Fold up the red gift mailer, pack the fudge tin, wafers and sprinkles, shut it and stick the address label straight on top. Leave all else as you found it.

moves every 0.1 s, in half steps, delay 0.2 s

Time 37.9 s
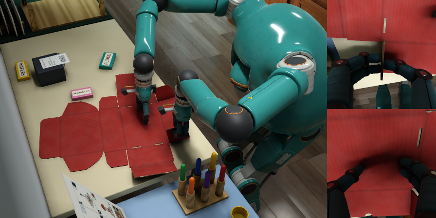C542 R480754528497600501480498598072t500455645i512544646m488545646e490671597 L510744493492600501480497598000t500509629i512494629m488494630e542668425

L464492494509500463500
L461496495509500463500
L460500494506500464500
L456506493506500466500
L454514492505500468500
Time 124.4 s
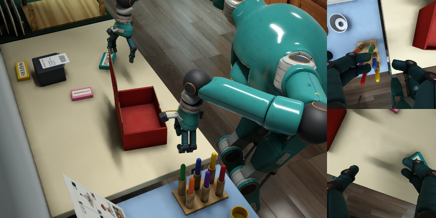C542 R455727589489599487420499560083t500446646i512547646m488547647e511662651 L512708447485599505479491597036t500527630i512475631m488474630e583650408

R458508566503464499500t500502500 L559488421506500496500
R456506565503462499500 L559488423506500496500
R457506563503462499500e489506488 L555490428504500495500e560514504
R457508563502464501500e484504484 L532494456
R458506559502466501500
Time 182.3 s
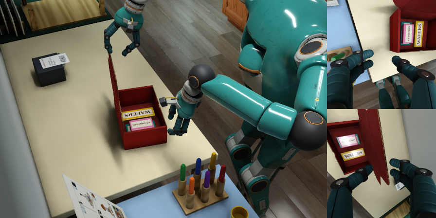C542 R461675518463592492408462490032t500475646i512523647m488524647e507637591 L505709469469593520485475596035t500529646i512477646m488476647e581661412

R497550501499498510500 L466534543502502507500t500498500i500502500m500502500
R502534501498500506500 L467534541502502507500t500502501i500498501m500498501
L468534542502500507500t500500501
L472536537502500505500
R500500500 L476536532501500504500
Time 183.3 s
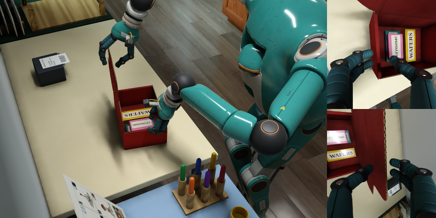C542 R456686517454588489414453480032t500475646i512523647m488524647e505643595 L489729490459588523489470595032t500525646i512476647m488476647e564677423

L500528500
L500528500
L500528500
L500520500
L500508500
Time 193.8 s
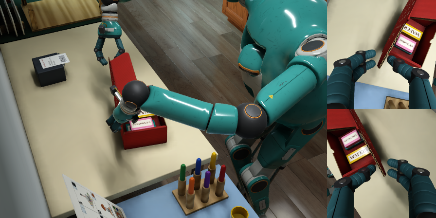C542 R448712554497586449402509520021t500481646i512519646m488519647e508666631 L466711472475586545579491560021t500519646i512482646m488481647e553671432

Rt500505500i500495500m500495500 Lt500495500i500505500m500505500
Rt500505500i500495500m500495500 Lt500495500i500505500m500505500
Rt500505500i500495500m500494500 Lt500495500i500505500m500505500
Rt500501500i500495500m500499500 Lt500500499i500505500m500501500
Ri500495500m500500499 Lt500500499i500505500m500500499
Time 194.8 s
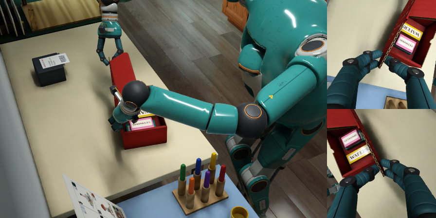C542 R448712554497586449402509520002t500490646i512505646m488512647e508666631 L466711472475586545579491560002t500511645i512494646m488489647e553671431

R513500498499524485500t500527483m500476488 L513498507507474487500i500518490
R523500495500530481500 L519498511508470484500
R530500493498530480500 L521500518510470484500
R532500488498530480500 L523500525510468484500
R531502483498530480500 L522500529510468482500
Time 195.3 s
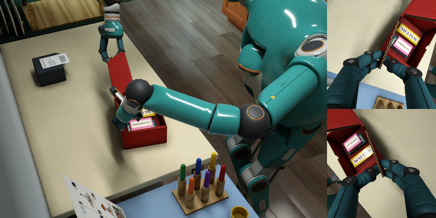C542 R451712554497586449408518535000t500493644i512504645m488510646e508666633 L468710474476586544568483571000t500508644i512497644m488490646e554670430

R529502478498530480500 L517502531510470482500
R523502476498530480500m500479490 L510502531510470484500m500522489e501492498
R519504477498530480500 L506502532510470484500
R516504478496530480500 L505504529510470482500m500520490
R514506479496530480500 L503504529510470482500
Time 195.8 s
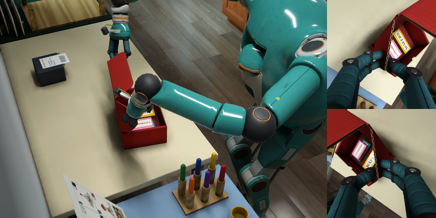C542 R458711550497586449427533560000t500492645i512505644m488507645e510664636 L473710480475586544540468586000t500508645i512496644m488492645e557669427

R511506481499528478500 L502506526510470482500
R511506481499528478500m500481491 L500506525510472482500
R509508480497528478500 L498506525511472481500t500472482m500518491
R510508478497528478500 L498506525511470481500
R511510481497528478500 L498508523511472481500
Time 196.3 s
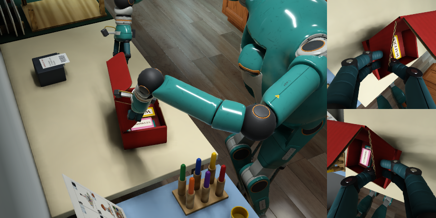C542 R461711546496586449454543577000t500491645i512506644m488507646e509663635 L474710485474586544508457590000t500509645i512495644m488493645e556668428

R518516485496520482500t500530481i500480491 L507516522512478485500
R527524490496512486500 L517522519510486491500
R533532497497506497500i500481492 L524530517504494499500
R534538501495502509500e514506532 L527536514501498509500
R530540504492500516500i500478489 L530536511500500519500
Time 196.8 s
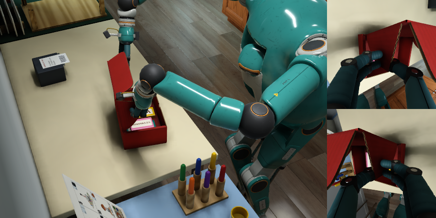C542 R463711543494586450477548585000t500490646i512506644m488508646e509662635 L475710489473586543483452586000t500510645i512494644m488492646e556668428

R532542505492500523500 L532540511496502524500
R532542505493500525500 L530540511493502525500
R528542504494498523500i500479491 L528540510494502523500
R525540502497498522500 L526538509495500521500
R521538501497500520500 L522536510495500521500
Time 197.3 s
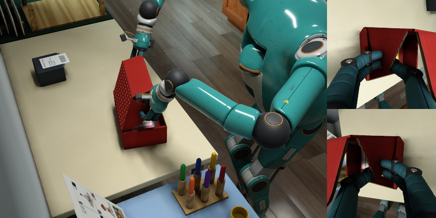C542 R473719545474582448470544585000t500491645i512506644m488508646e514662644 L484717491455582535490456589000t500509645i512494644m488493646e565670421

R519536500497500520500 L518536508493500521500
R517534500496500518500 L516532508494500517500
R511522498497500509500 L510522508497500509500
hold
hold
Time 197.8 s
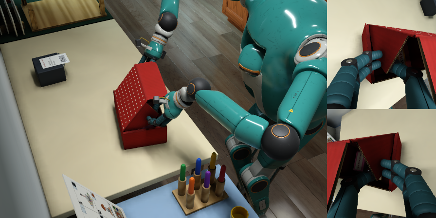C542 R478726546455573448461537584000t500491645i512506645m488507646e517670649 L489725493437573527497463593000t500509645i512494644m488493646e571677418

R501506498
Lt500478488i500516493m500513494
Lt500492497i500506498m500505498
Lt500501500i500499500m500499500
Lt500502500i500498500m500498500
R501506498 Lt500503499i500496500m500497499
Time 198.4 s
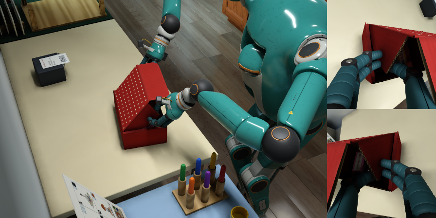C542 R478727546454572448461537585000t500491645i512506645m488507646e517671649 L489726493436572527497463593000t500510645i512494644m488493646e571678418

Lt500504500i500495501m500496500
Lt500505500i500492502m500493501
Li500491502m500492501
Lt500503500m500493501
Li500498501m500495501
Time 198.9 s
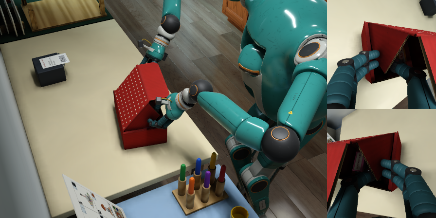C542 R478727546454572448461537585000t500491645i512506645m488507646e517671649 L489726494437572527498463593012t500515645i512487645m488486646e571678418

L503502499
L520502503m500500501
L540502506m500502500
L549502506m500503499e521496488
L547502504t500505500i500496500m500498499e522492486
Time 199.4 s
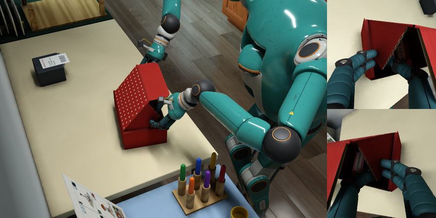C542 R478727546454572448461537584000t500491645i512506645m488507646e517671649 L493726494437572528498463593019t500517645i512483647m488480647e572678417

L545496482t500513500i500487500m500489499
L543492456501502498500t500521500i500479500m500480500
L535480436500506500500t500520500i500479500m500479500
L523470429497512497500t500514500
L505462451494522494500
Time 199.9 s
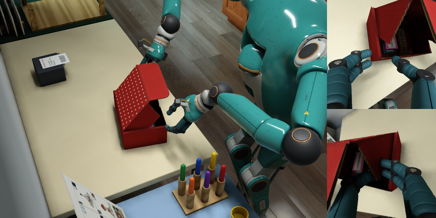C542 R478727546454572448461537584000t500491645i512506645m488507646e517671649 L505725489437572528499463593046t500533646i512469647m488470647e582674412

L488454481491530495500
L480452497489534494500
L479450499490536492500
L480452502490536492500
L480452502490536492500
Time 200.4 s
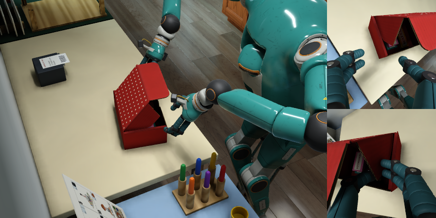C542 R478727546454572448461537584000t500491645i512506645m488507646e517671649 L505713480448578536520470593067t500542646i512459647m488459646e591658409

L480452502490536492500
Rt500530480i500481491m500481490 L482454504489536494500
L482458510489538494500
L479464518490536492500e441490528
L477476530490534492500
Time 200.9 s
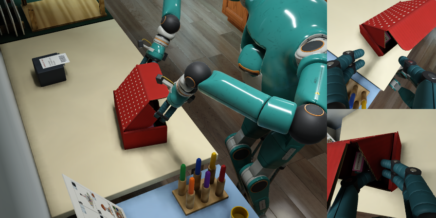C542 R478727546454572448461537585000t500491645i512506645m488507646e517671649 L500700481468584543549476584067t500543646i512459647m488459646e581655412

L477484543489536494500
L475494555489536494500
L474500563489534494500
L474504567487534493500
L474504567489534494500
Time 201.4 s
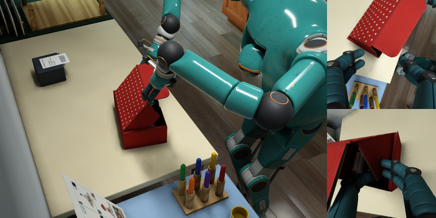C542 R478727546454572448461537585000t500491645i512506645m488507646e517671649 L494695492488590542573480565067t500543646i512459647m488459646e563654423

L474504569489536494500
L474504569489536494500
L474502569489534494500
L475506565489532494500
L479520554491528495500
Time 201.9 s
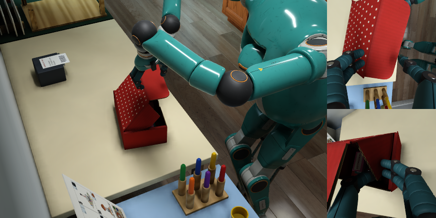C542 R478727546454572448461537585000t500491645i512506645m488507646e517671649 L487696511507594533590480539067t500543646i512459647m488459646e543654444

L484532539495520496500
L491538520498510499500
L496538505
L500524500
L501508498
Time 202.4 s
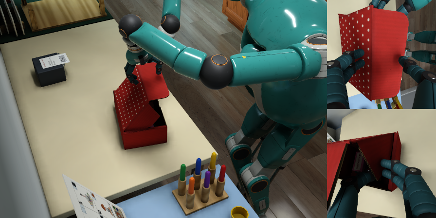C542 R478727546454572448461537585000t500491645i512506645m488507646e517671649 L484703522516595525595478522067t500543646i512459647m488459646e534656463

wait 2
Rt500524486i500486494m500486493
Rt500509496i500495498m500495498
Rt500499500i500501500m500501500
Rt500498500i500502500m500502500
Rt500497500i500504501m500503500
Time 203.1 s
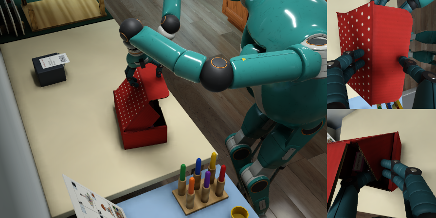C542 R479727546454572447461537584000t500491645i512506645m488508647e517671649 L484705522516595525595478522067t500543646i512459647m488459646e534657462

Rt500496500i500505501m500504500
Rt500494500i500509501m500507500
Ri500509501m500508500
Ri500509501m500507500
Ri500503501m500504500
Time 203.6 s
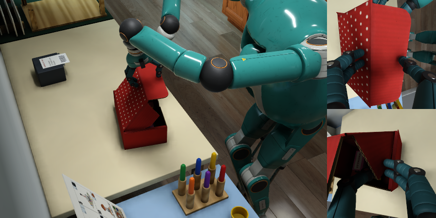C542 R479728546455572447461538584010t500485646i512512645m488513647e518671649 L484705522516595525595478522067t500543646i512459647m488458646e534657462

R502500501i500499501m500499500
R520502505
R540502512i500498500
R548502515
R544502520t500496500i500503500m500503500e514494520
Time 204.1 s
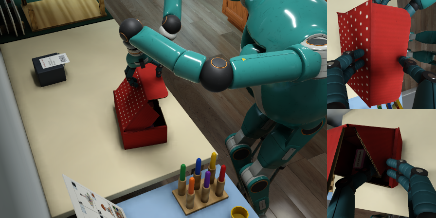C542 R482728546455572447461538584018t500482646i512517647m488517647e518671650 L483705521516595525595478522067t500543646i512459647m488458646e534657462

R534498537t500494500i500506500m500506500 Lm500501501
R519492560t500494500
R505486576
R496484577 Lm500501500
R495490549
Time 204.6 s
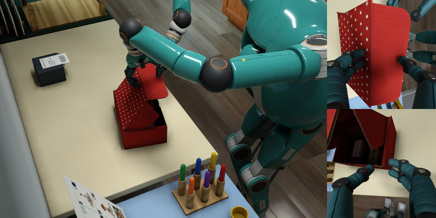C542 R491727557455572447461538584028t500477646i512522647m488522647e525668659 L483705521516595525595478522067t500543646i512459647m488458647e534658462

R497496516
hold
hold
hold
hold
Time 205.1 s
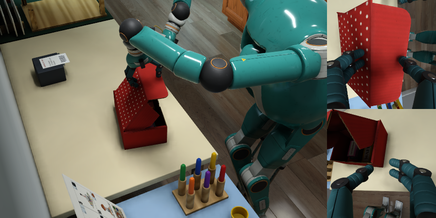C542 R490725566455572447461538584030t500476646i512523647m488523647e534660667 L483705521516595525595478522067t500543646i512459647m488458647e534658462

R503502499
hold
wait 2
R485492507492510493500 L504508501496500511500
R470484513484520486500 L509514503494500523500m500502499e514490467
R465482515483524483500 L512516502493500527500
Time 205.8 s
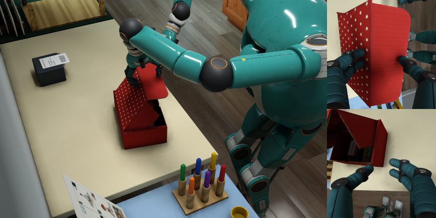C542 R490725566455572447461538584030t500476646i512523647m488523647e534660666 L483705522516595525595478522067t500543646i512459647m488458647e534658462

R464482517483526483500 L512516502495500528500
R461484514481526483500 L510520501495500526500m500501500
R458484511481524483500 L508518501495500526500
R451486506483524483500 L508518501493500527500
R442490501483526483500e484500490 L510520501493500527500
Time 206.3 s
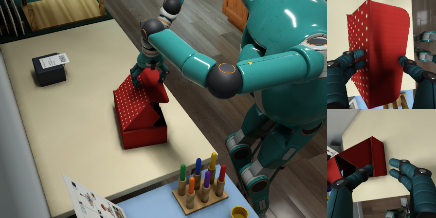C542 R479720570454570445490557581030t500476646i512523647m488523647e536658668 L486709522489598519597507523067t500543646i512459647m488459646e538656453

R436492497483526483500 L508522503495500528500m500500501
R429494492483524483500 L504526499495500526500
R421498485481524483500 L500526500494500523500
R414500480483524483500 L498526499495500521500
R408502478482526485500 L496524499496500518500
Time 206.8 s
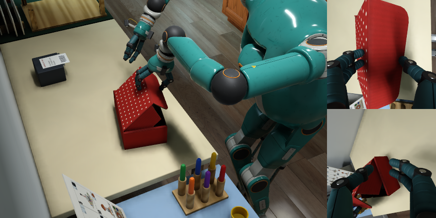C542 R464718570453568444516569571030t500476646i512523647m488523647e531659664 L487714522466593513593531522067t500543645i512459647m488458647e540656448

R405504475482526485500 L492522497497500514500m500502500
R405504475483524483500e453524441 L490522499498500512500
R403502475483524483500e453522435 L488522498497500508500
R401504474482526485500e457526430 L488520498499500504500
R411504477484524486500 L486516497
